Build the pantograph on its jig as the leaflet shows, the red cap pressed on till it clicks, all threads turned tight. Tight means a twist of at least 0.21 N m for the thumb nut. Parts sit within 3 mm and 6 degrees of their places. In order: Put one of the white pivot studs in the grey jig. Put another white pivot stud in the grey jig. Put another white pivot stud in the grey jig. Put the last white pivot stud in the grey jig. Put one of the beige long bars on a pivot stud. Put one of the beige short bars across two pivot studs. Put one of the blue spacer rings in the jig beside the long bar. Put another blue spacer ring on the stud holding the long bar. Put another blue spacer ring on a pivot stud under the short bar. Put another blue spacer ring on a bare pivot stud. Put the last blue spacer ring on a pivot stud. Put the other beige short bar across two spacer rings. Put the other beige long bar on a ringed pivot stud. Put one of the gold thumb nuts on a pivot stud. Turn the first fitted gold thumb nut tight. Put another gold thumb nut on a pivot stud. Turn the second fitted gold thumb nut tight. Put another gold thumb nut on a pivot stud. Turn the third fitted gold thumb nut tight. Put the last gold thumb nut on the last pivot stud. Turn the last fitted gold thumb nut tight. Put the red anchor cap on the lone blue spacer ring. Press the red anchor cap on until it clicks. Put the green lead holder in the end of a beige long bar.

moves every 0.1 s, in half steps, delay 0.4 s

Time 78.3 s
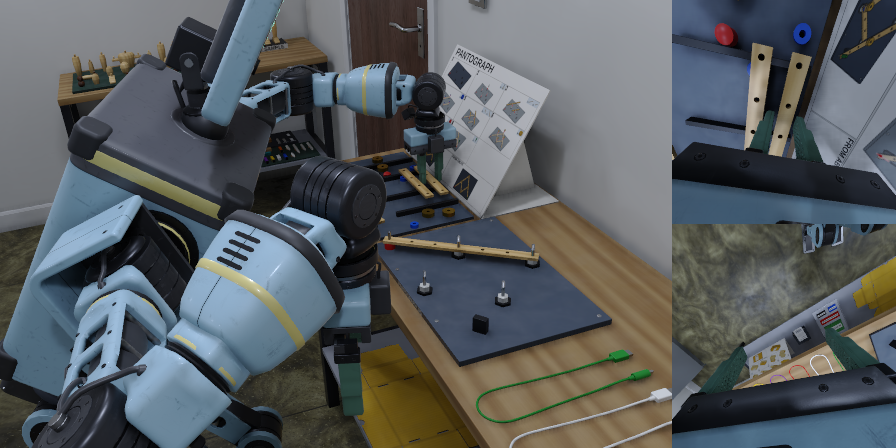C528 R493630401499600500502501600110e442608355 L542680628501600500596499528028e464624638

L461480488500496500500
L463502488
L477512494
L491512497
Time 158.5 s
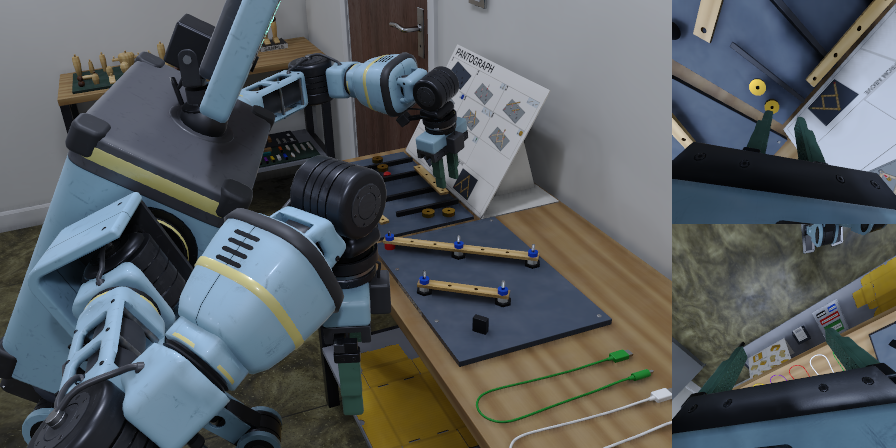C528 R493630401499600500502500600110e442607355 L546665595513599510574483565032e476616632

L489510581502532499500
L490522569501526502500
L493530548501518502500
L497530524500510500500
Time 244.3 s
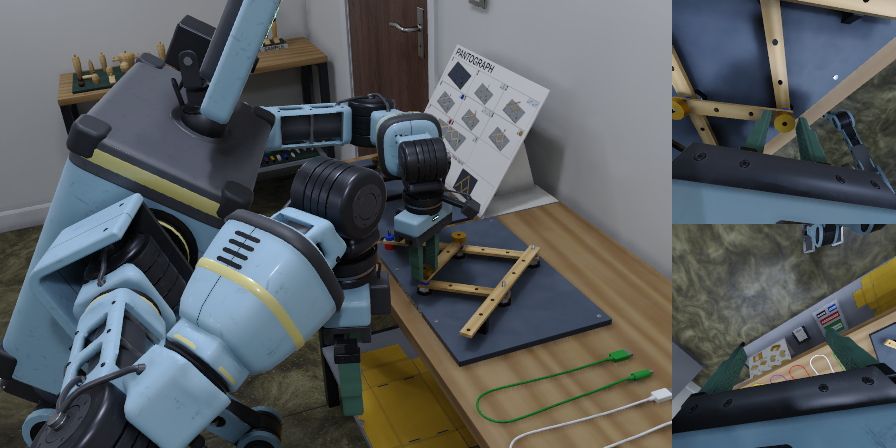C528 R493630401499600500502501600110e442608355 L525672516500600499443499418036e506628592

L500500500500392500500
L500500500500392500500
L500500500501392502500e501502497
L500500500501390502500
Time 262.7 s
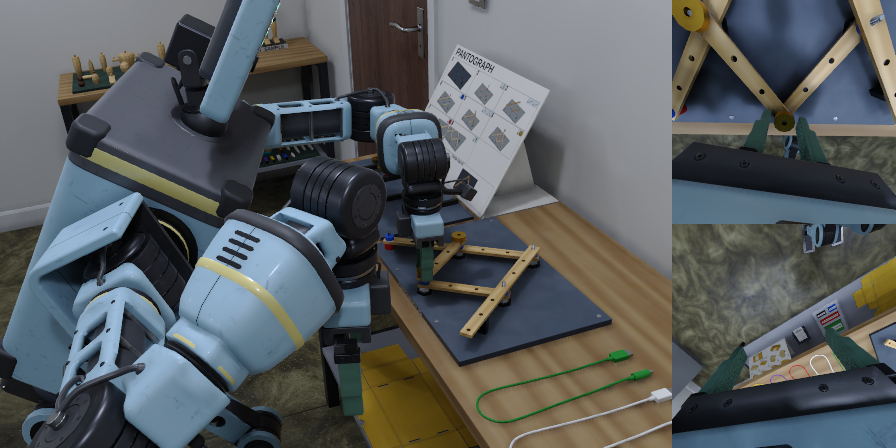C528 R493630401499600499502501600110e442608355 L525672516500600499519498402036e507625592

L500500500501392502500e500504500
L500500500500390500500
L500500500500390500500
L498500501500392500500e500502500
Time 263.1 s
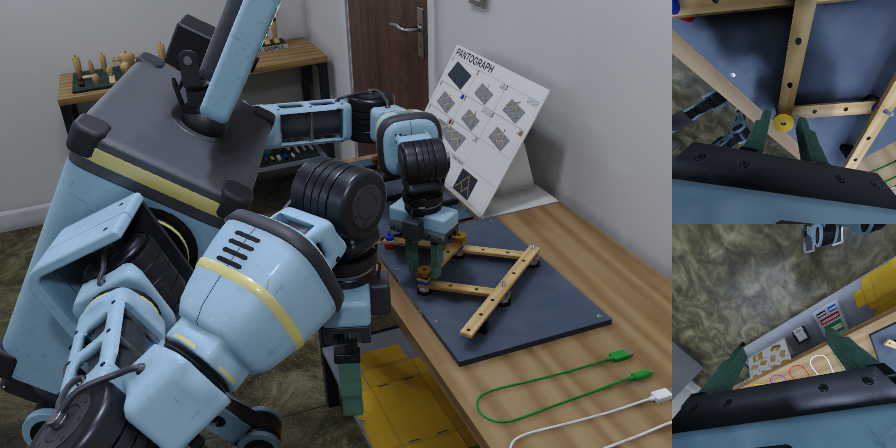C528 R493630401499600499502501600110e442608355 L525672516501600499585498447036e507625592

L500500500500392500500
L500498500500392500500
L500500500500392500500
L500500500500392500500e500502500
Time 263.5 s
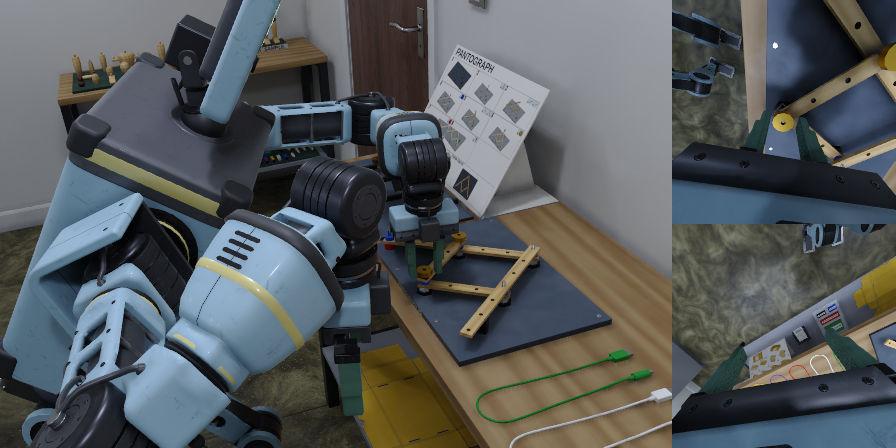C528 R493630401499600500502501600110e442608355 L525672516501600499597500526036e506627592

L500500500500392500500
L500500500500392500500
L500500500498392501500e499506498
L500500500498392501500
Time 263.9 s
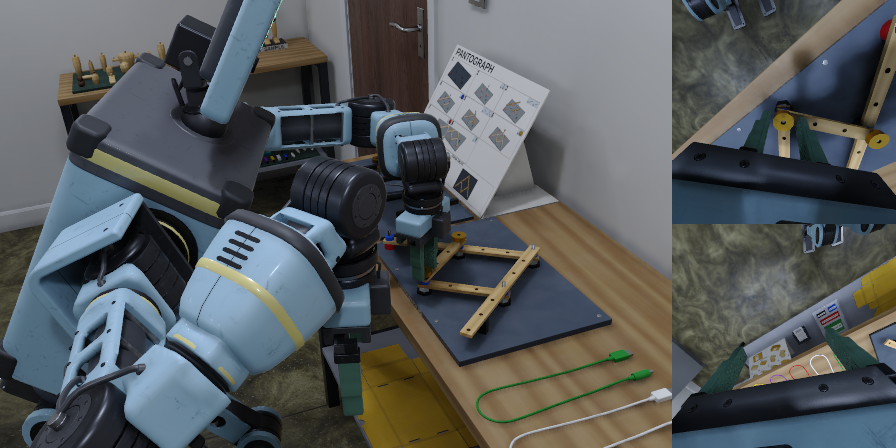C528 R493630401499600499502501600110e442608355 L525672516501600499548500588036e506628592

L500500500500392500500
L499502498501392502500e501506497
L499500498501392502500
L500500500500406500464
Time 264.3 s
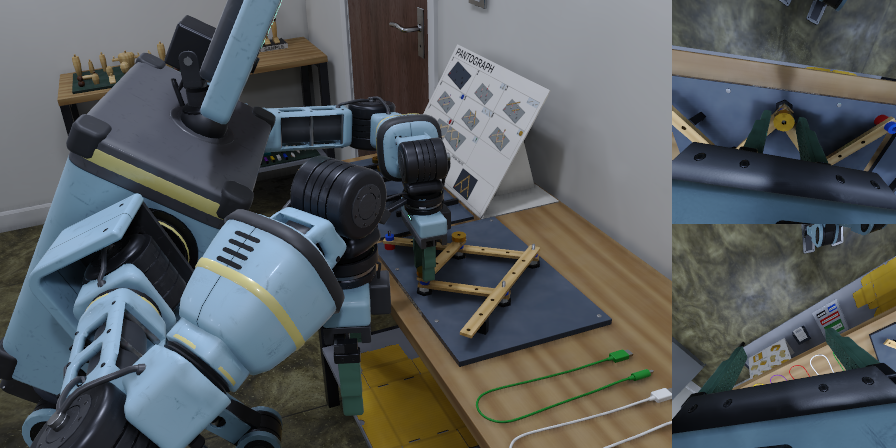C528 R494630401499600500502501600110e442608355 L525672516500600499469501595036e506629592

L501500502500480500500
L499500503500562500500
L500500500499600498500e501488502
L500500500500598500500
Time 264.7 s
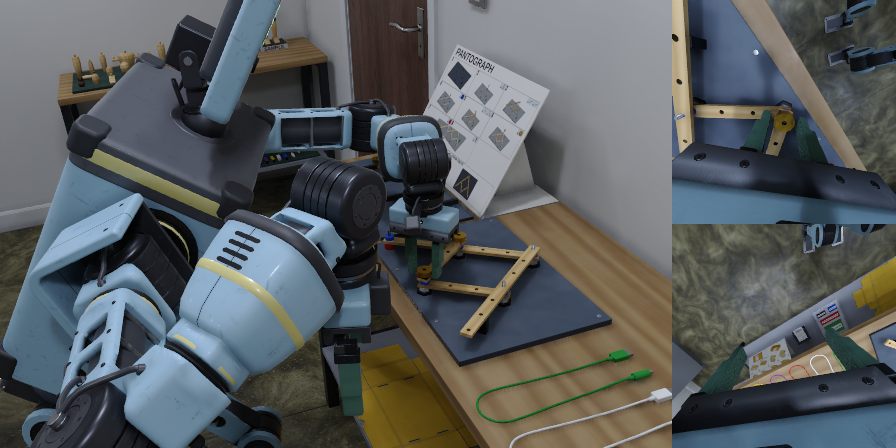C528 R493630401499600499502501600110e442608355 L525672516500600499410500543036e506630591

L500500500500562500500
L500498500500520500500
L500498500500484500500
L500498500500464500500
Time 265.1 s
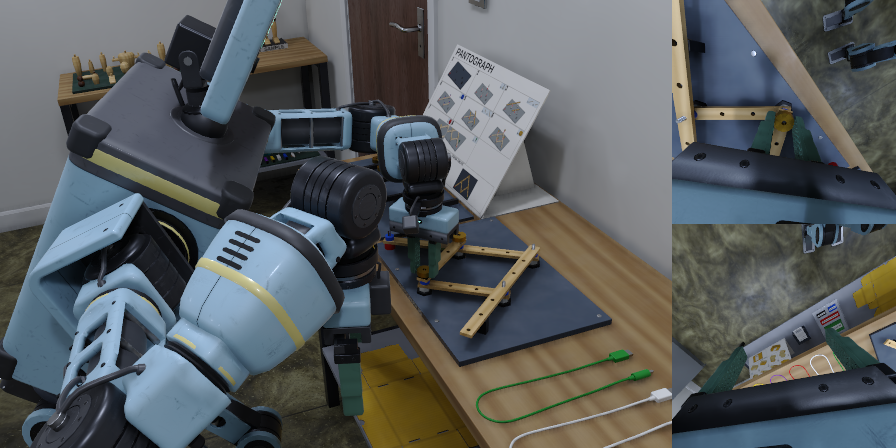C528 R494630401499600500502501600110e442608355 L525672516500600499423501563025e506630592

L500500500500472500500
hold
hold
hold
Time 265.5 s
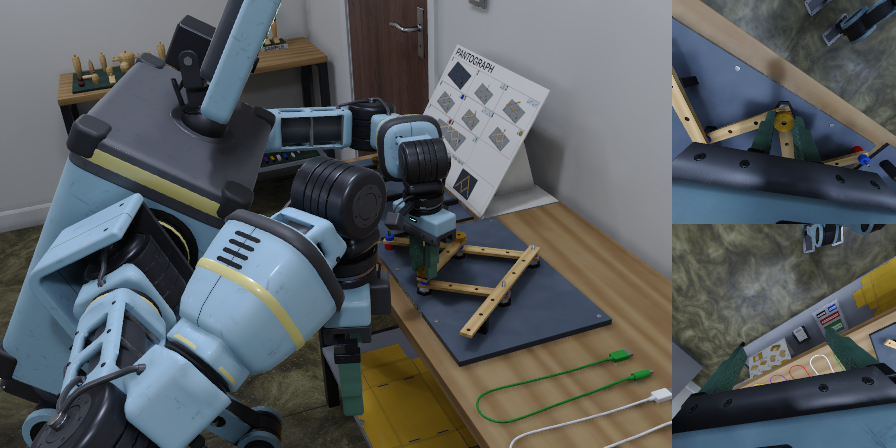C528 R494630401499600500502501600110e442608355 L525672516500600499438501578025e506630592

L500502500
L500506500
L500508500500502500500
L500510500500508500500
L500510500500522500500
L500510500500538500500
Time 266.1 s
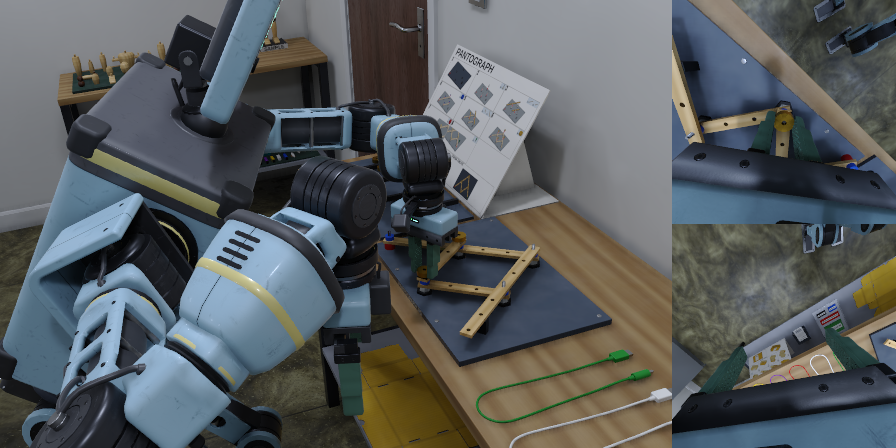C528 R493630401499600499502501600110e442608355 L525672516500600499429501570025e506630591

L500510500500556500500
L500510500500570500500
L500510500500576500500
L500508500500578500500
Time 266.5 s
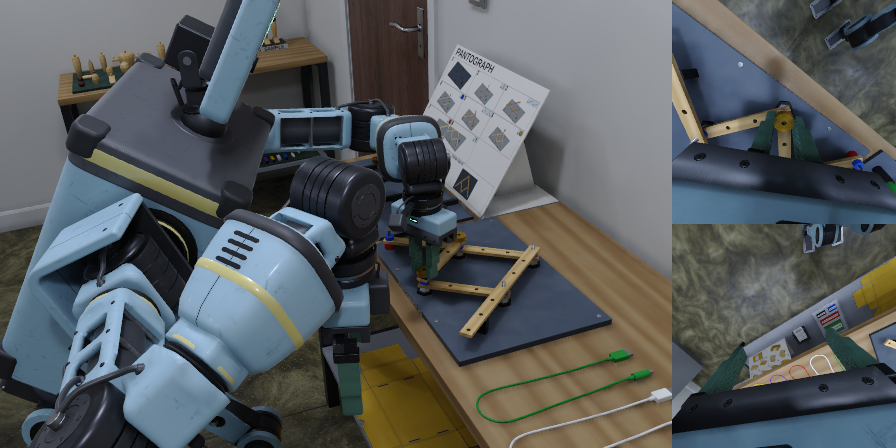C528 R493630401499600499502501600110e442608355 L525672516500600499437501578025e506630591

L500508500500580500500
L500510500500580500500
L500510500500580500500
L500508500500580500500
